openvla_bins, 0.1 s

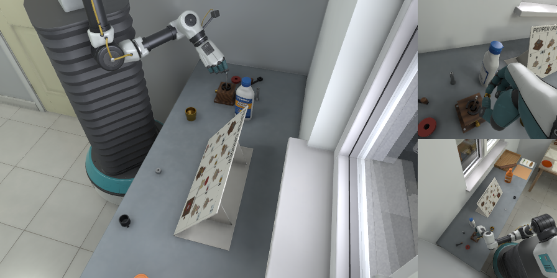R 56 -273 1197, 36 47 81, 47 65 -59, 1, tips 17 34 106, 19 56 108, 6 44 68, -10 42 60, -21 40 55. Base. Camera 873, -2 -66 -75

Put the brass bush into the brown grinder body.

131 127 130 128 128 128 0 128 128 128 128 128 128 128 128 128 128 128 128 128 128 128 128 128 128
